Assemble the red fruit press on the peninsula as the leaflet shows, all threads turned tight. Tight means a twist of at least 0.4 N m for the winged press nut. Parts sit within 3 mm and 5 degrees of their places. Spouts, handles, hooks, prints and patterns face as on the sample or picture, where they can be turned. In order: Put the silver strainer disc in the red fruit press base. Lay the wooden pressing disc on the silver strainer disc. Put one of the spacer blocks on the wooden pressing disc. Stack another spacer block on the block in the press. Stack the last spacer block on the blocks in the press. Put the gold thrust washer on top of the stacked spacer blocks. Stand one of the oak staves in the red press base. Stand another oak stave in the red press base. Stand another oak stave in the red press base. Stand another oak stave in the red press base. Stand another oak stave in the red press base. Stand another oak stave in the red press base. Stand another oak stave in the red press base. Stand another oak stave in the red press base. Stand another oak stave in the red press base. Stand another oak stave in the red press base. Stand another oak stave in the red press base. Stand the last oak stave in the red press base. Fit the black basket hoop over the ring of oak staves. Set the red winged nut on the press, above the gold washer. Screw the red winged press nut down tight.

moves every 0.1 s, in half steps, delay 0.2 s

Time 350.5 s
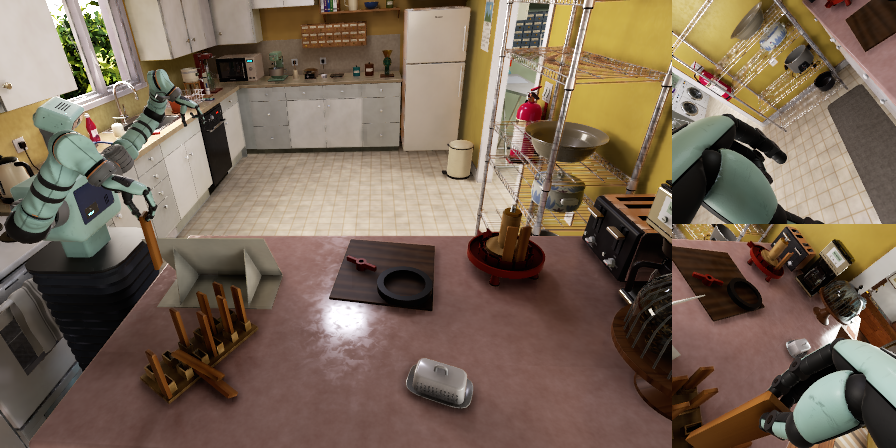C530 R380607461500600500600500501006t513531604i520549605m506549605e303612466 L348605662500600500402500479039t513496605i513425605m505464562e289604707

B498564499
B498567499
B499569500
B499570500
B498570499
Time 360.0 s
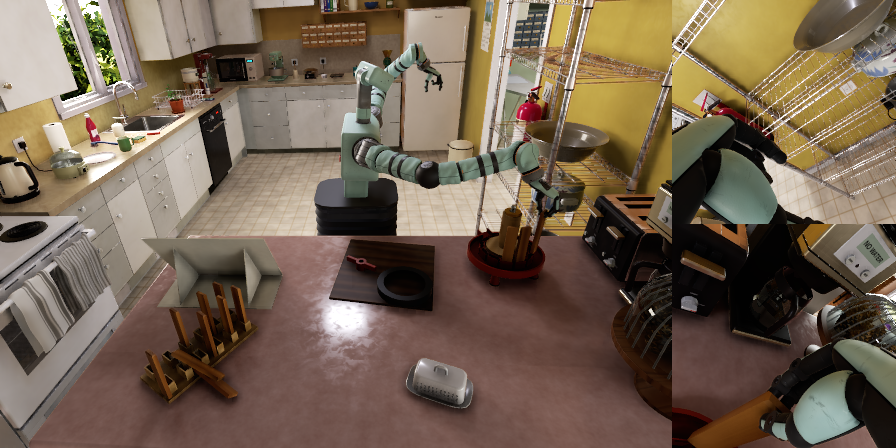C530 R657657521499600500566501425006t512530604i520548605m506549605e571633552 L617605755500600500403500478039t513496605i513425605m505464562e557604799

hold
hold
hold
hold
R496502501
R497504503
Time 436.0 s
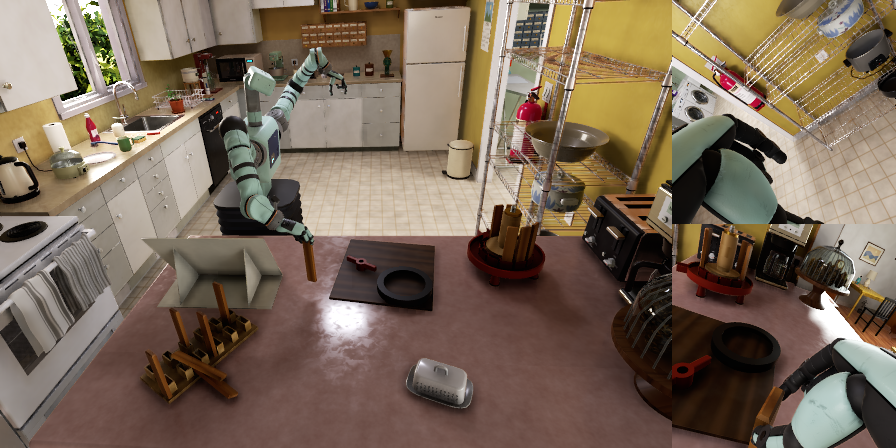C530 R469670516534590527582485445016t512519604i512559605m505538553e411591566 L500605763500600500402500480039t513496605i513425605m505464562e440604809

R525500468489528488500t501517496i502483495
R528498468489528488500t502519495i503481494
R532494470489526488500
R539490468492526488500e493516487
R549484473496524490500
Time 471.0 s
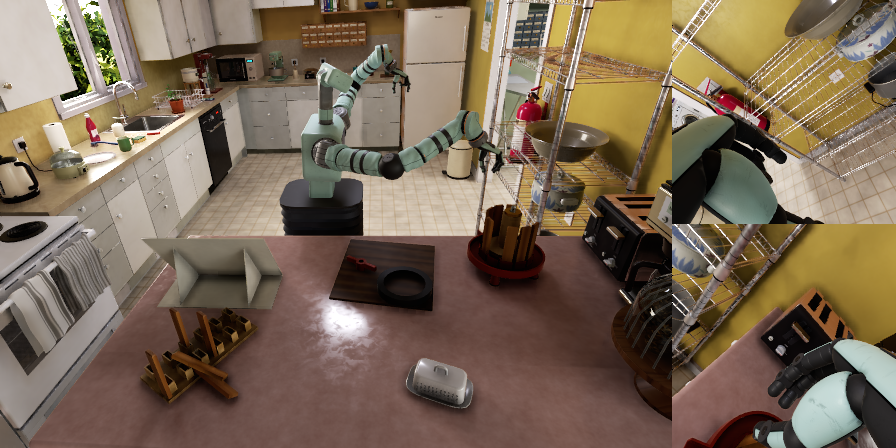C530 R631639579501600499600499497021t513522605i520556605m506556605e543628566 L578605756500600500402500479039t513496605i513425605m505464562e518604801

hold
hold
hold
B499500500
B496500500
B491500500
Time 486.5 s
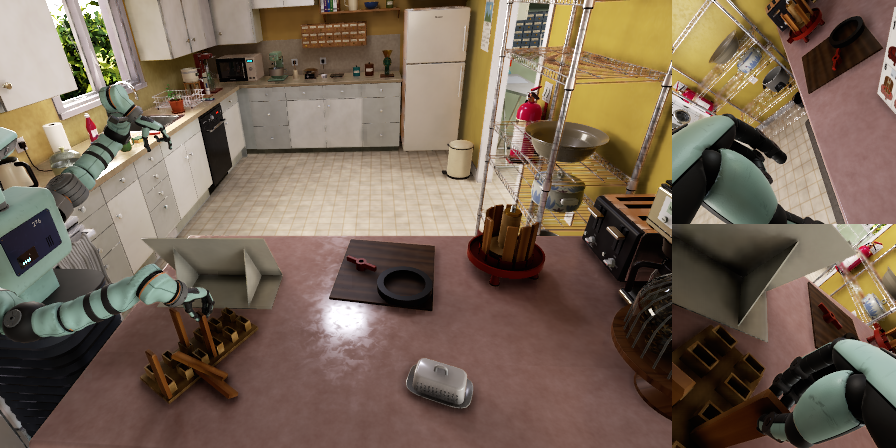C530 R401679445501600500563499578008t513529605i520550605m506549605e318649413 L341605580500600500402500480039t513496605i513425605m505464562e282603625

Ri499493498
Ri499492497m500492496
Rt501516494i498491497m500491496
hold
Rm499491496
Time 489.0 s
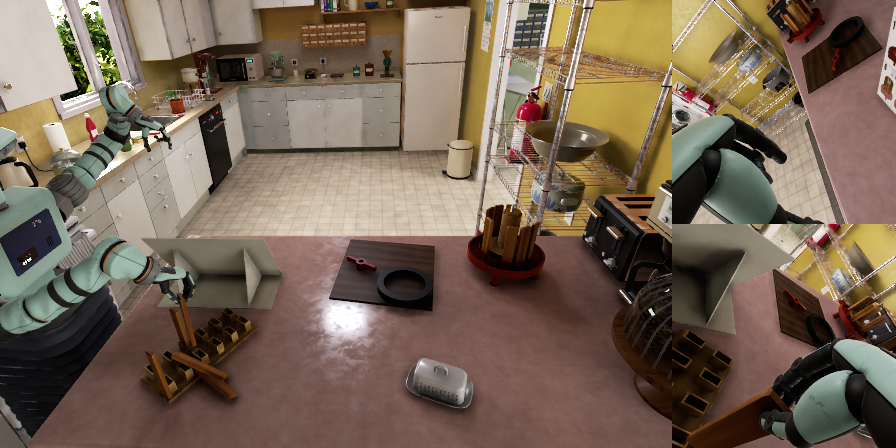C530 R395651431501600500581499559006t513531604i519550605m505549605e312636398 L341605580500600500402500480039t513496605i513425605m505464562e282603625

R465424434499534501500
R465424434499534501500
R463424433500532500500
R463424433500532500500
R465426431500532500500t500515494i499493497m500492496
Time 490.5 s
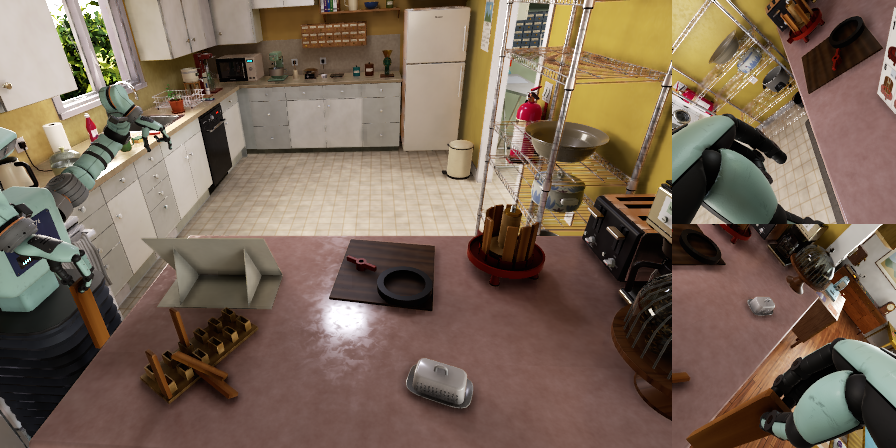C530 R376608391500600500600500496006t512531604i519550605m505548605e296611387 L341605580500600500402500480039t513496605i513425605m505464562e282603625

R497496503
hold
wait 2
B500501500
B500505500
B500511500
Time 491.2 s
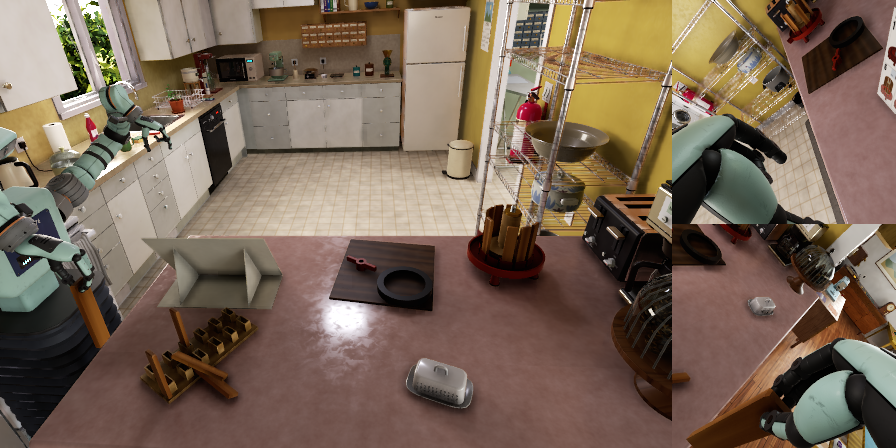C530 R376608391500600500600500496006t512531604i519550605m505548605e297611387 L341605580500600500402500480039t513496605i513425605m505464562e282603625

B500517500
R498494513 B500522500
B499528500
B499533500
B499538500
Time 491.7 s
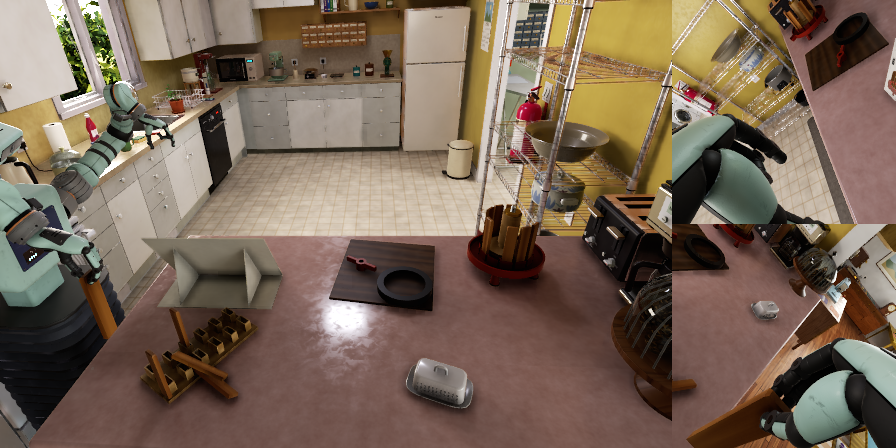C530 R377608401500600500600500496006t512531604i519550605m505548605e297611397 L342605590500600500402500480039t513496605i513425605m505464562e282603635

B499543500
B499548500
B499551501
B499555501
B499559500
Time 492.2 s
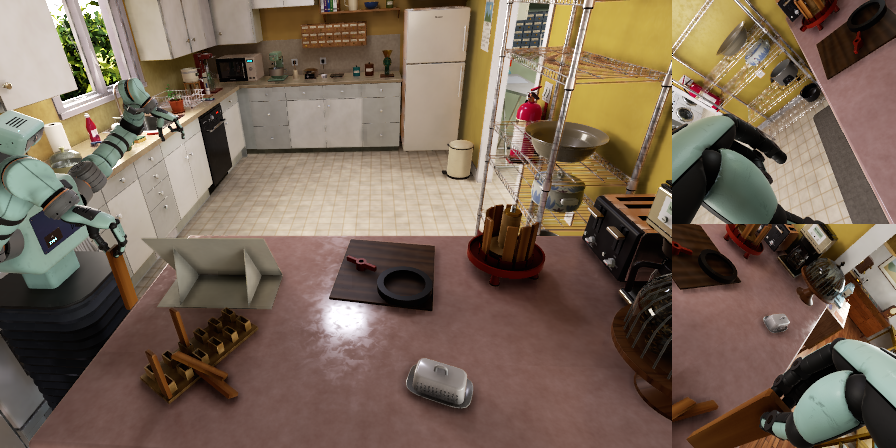C530 R378608425500600500600500496006t512531604i519550605m505548605e299611422 L344605614500600500402500480039t513496605i513425605m505464562e284603660

B499563500
B499565500
B499567500
B499569500
B499571501
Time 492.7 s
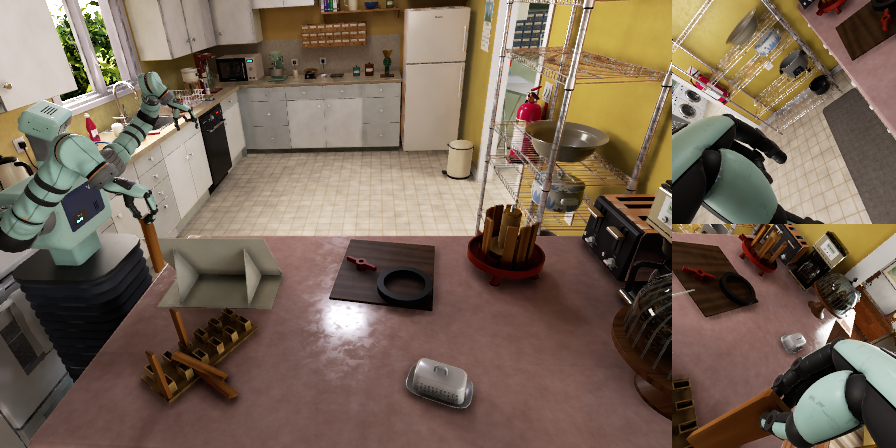C530 R381608461500600500600500497006t512531604i519550605m505548605e302611457 L346605650500600500402500480039t513496605i513425605m505464562e287603695

B498572501
B498572500
B499572500
B499573500
B499571500
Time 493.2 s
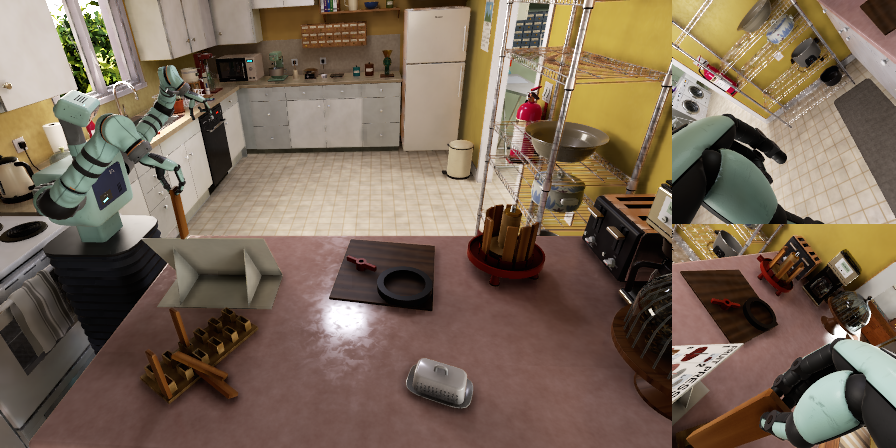C530 R384608501500600500600500497006t512531604i519550605m505548605e305611496 L349605690500600500402500480039t513496605i513425605m505464562e290603735

B499570501
B498568501
B498566500
B499564500
B499561500
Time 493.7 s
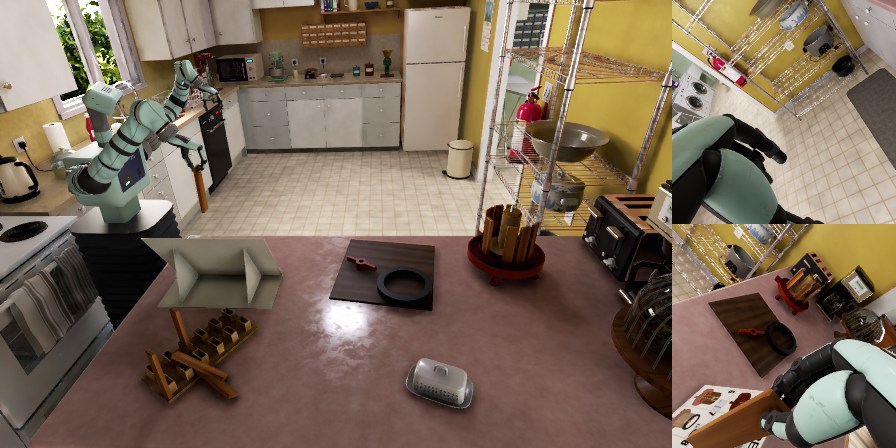C530 R388608540500600500600500497006t512531604i519550605m505548605e308611535 L352605729500600500402500480039t513496605i513425605m505464562e292603773

B499557500
B499553500
B499549500
B499545500
B499540501
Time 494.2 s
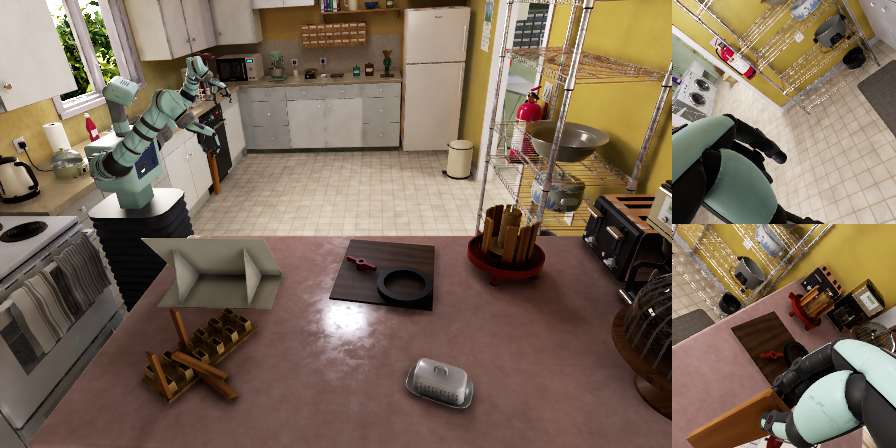C530 R390608571500600500600500497006t512531604i519550605m505548605e311611566 L355605760500600500402500480039t513496605i513425605m505464562e295603804

B499536501
B500530500
B500524500
B500519500
B500514500
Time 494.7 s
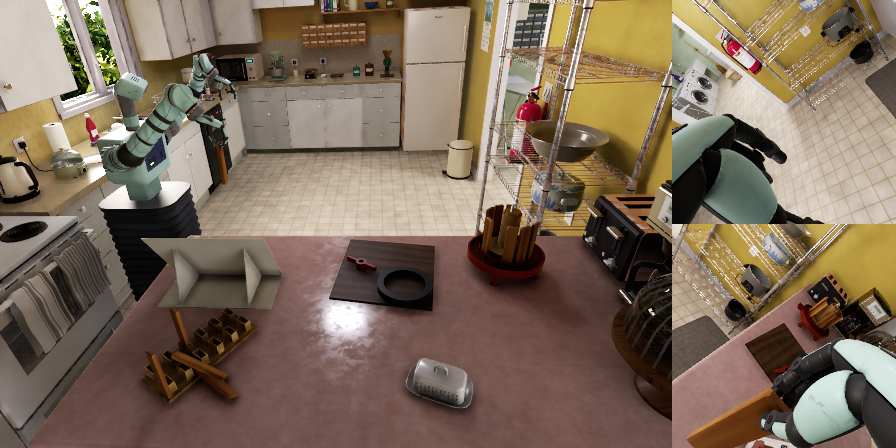C530 R391608590500600499600500497006t512531604i519550605m505548605e312611585 L356605779500600500402500479039t513496605i513425605m505464562e296603823

B500508500
hold
B503500500
B508500500
B513500500
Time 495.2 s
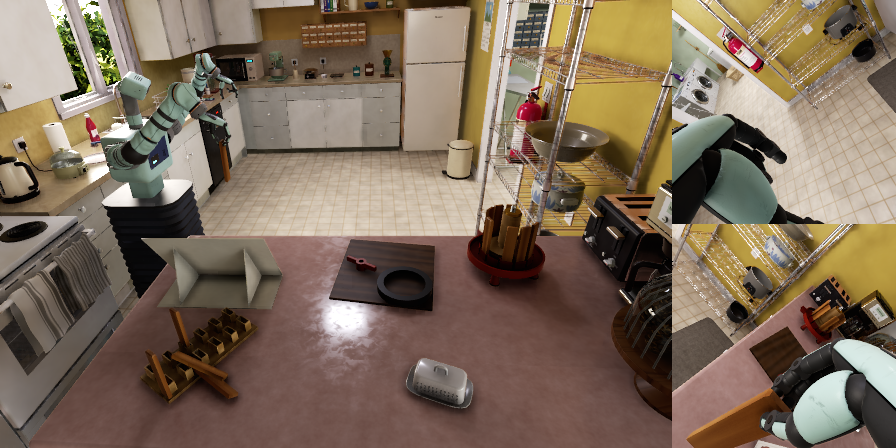C530 R392608594500600500600500497006t512531604i519550605m505548605e313611589 L356605782500600500402500479039t513496605i513425605m505464562e297603827

B517499500
Rt500515494m500491495 B522499500
B527500500
B531500500
B535499500
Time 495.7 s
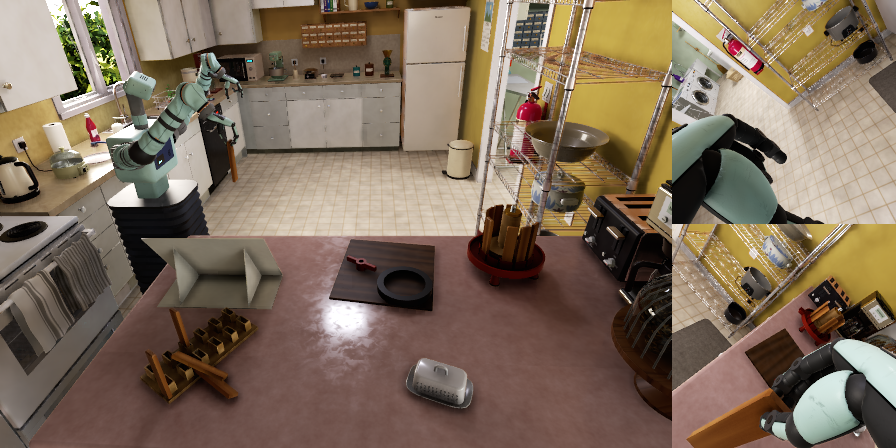C530 R403608592500600500600500497006t512531604i519549605m506548605e324611588 L367605781500600500402500479039t513496605i513425605m505464562e308603825

L500498494 B541500501
B545500501
B548498498
B551497498
B553498499
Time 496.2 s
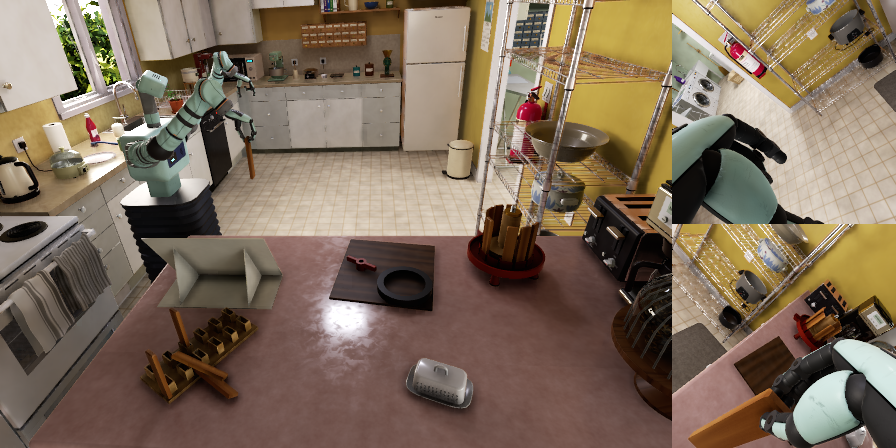C530 R422607591501600500600499497006t512531604i519549605m506548605e349612587 L387604779500600500402500479039t513496605i513425605m505464562e334603822

R510496507 B556499499
B558499499
B560499500
R509502492 B562499500
R514506486 B564499500
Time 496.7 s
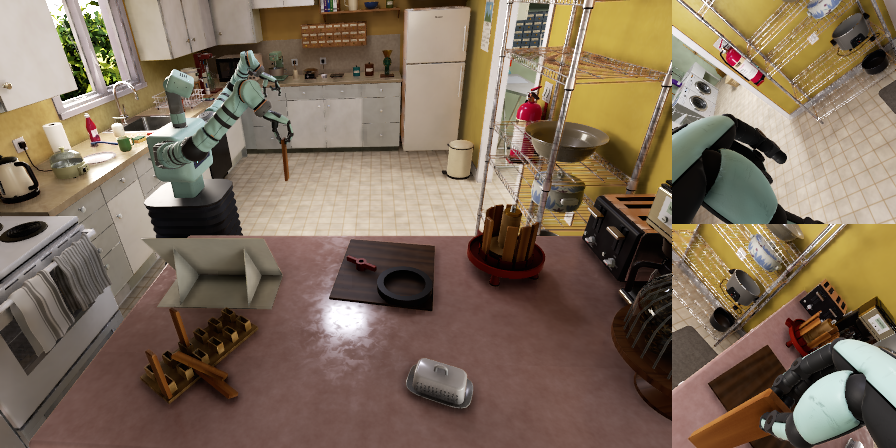C530 R455607588501600499600499497006t512531604i519549605m506548605e381611584 L420605776500600500402500479039t513496605i513425605m505464562e365604819

B566499500
B568499500
B568499500
R500498497 B570500501
B570499501
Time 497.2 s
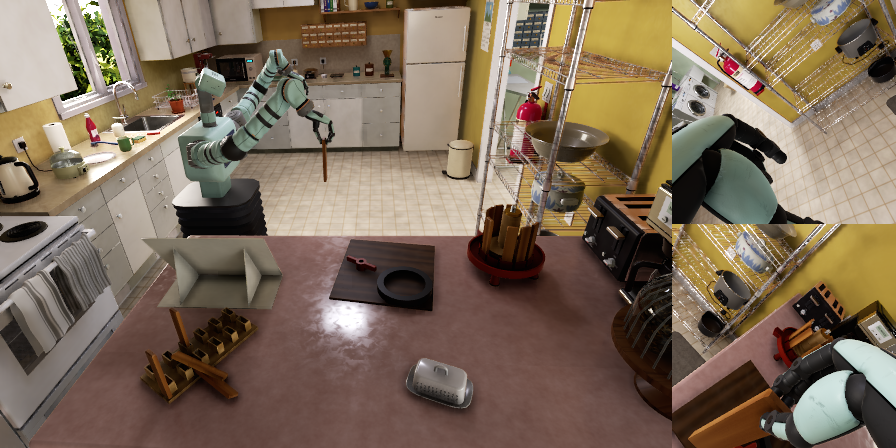C530 R494607584500600499600500497006t512531604i519549605m506548605e416611580 L459605772499600500402499480039t513496605i513425605m505464562e402603815

R478498488 B569497500
B567497499
R482496504 B565498499
B563499500
B562500500
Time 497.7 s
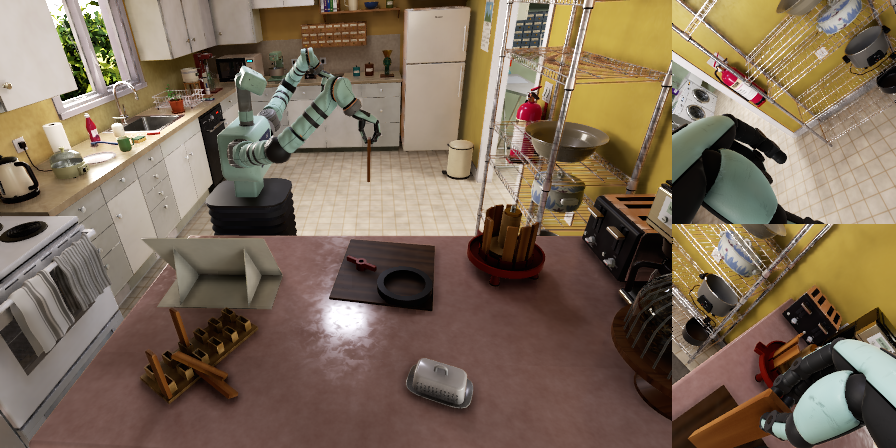C530 R530608577501600500600499496006t512531604i519549605m506548605e451612573 L495604765500600500402500480039t513496605i513425605m505464562e436603812

B561500500
B559500500
B556500500
Rt501516494 B552500500
B549500500
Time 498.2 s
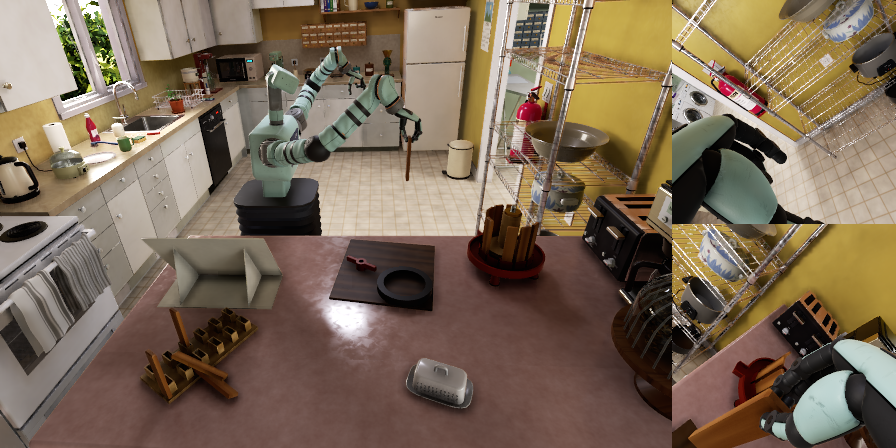C530 R565608575500600500600500497006t512531604i519549605m506548605e484612569 L529605763499600500402499480039t513496605i513425605m505464562e469604808

B546500500
B543499500
B539499500
B534500500
B530500500
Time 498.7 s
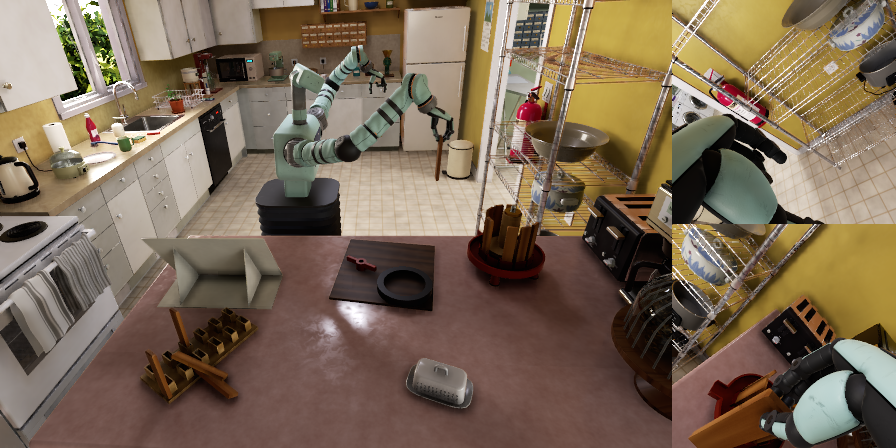C530 R589608572500600500600500497006t512531604i519549605m506548605e509612567 L554605760500600500402500480039t513496605i513425605m505464562e494604805

B525500500
B521500500
B516500499
B512500499
B507500500
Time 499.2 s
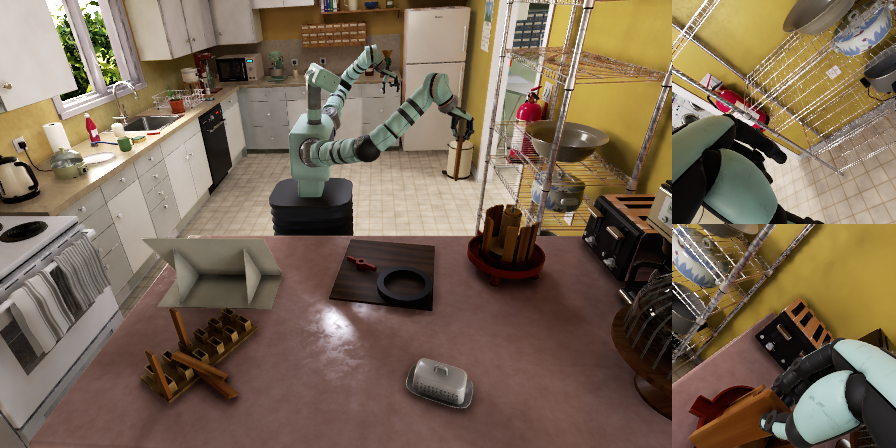C530 R602608570500600500600500496006t512531604i519549605m506548605e522612565 L567605759500600500402500480039t513496605i513425605m505464562e507604804

hold
hold
hold
hold
hold
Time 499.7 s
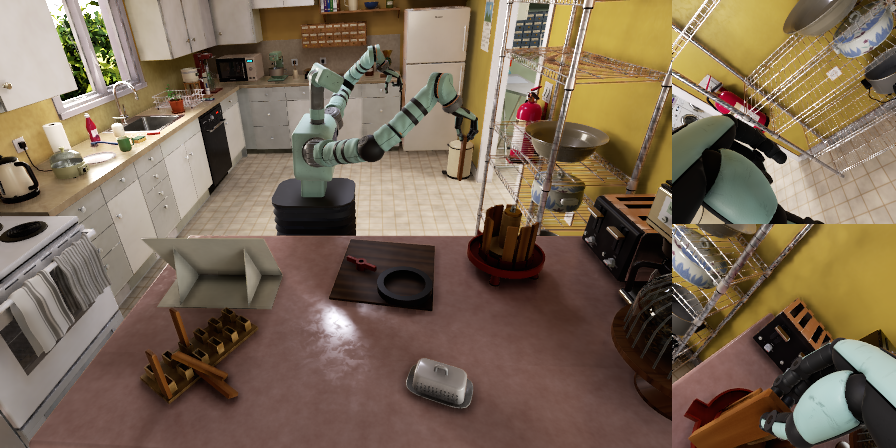C530 R603607570500600500600500497006t512531604i519549605m506548605e524612565 L568605759500600500402500480039t513496605i513425605m505464562e509604804

hold
hold
hold
hold
R497516494500502500500
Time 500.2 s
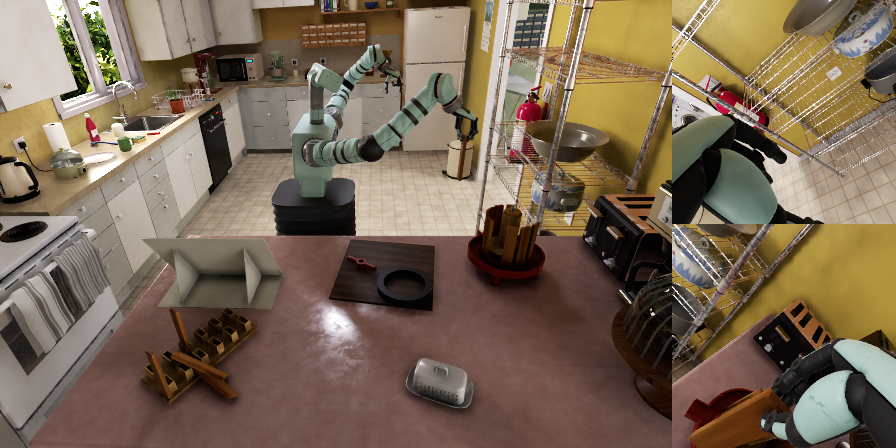C530 R604608570500600500600500497006t512531604i519549605m506548605e524612565 L569605759500600500402500480039t513496605i513425605m505464562e509604804

R500538486500506500500
R505560476500510500500
R511576468500512500500
R509584463500514500500
R509588463500514500500
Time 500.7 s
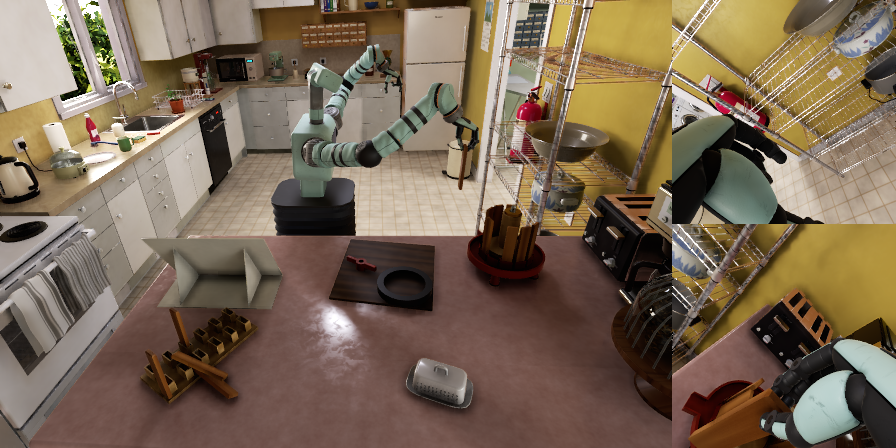C530 R605620565500600500599500490006t512531604i519549605m506548605e522618561 L568605759500600500402500480039t513496605i513425605m505464562e509604804

R509590463500514500500
R509588463500514500500
R511588462500516500500
R515586461500514500500
R525572457500512500500
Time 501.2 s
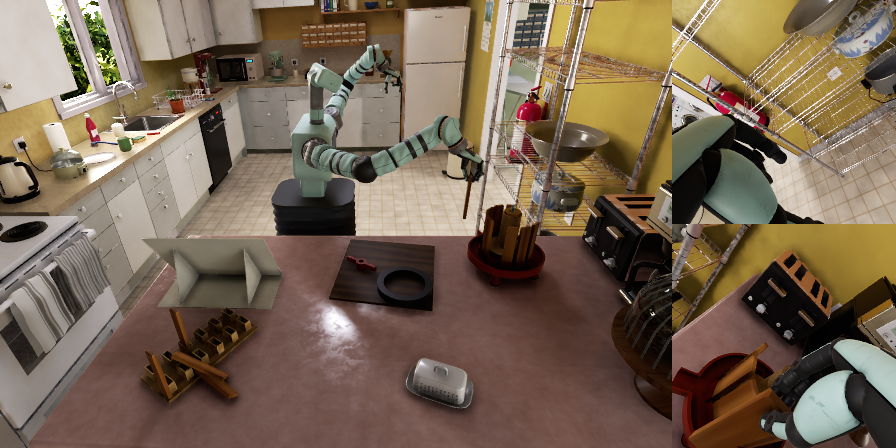C530 R609644555499600500597500476006t512531604i519549605m506548605e518629557 L568605759500600500402500480039t513496605i513425605m505464562e509604804

R536556454500512500500
R538534461499508499500
R529516472499504499500
R513506488
R500500497
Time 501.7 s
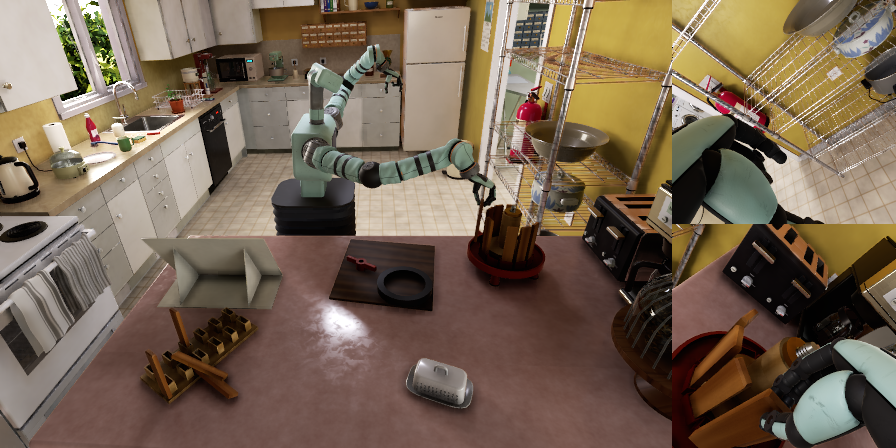C530 R618657544499600501595501467006t512531604i519549605m506548605e526634563 L569605758500600500402500480039t513496605i513425605m505464562e509604804

hold
hold
hold
hold
R500502503
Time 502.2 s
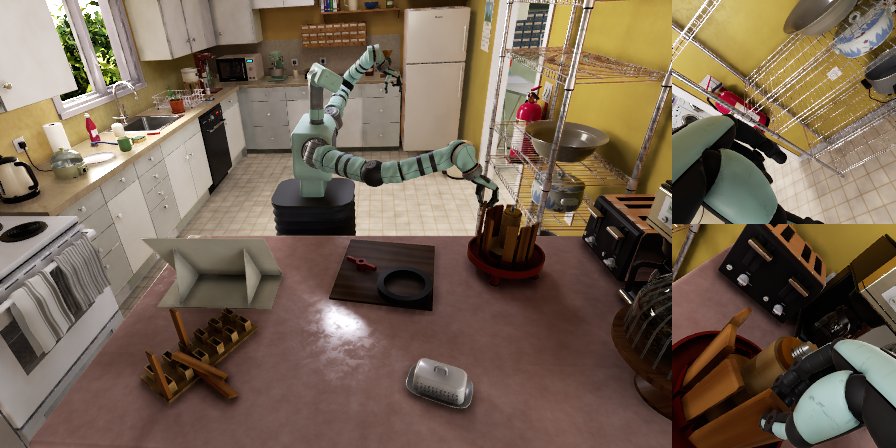C530 R618657543500600500595501467006t512531604i519549605m506548605e527634563 L568605758500600500402500480039t513496605i513425605m505464562e509604804

R500504503
hold
R496502501t502516494i500493498m499490495
hold
hold
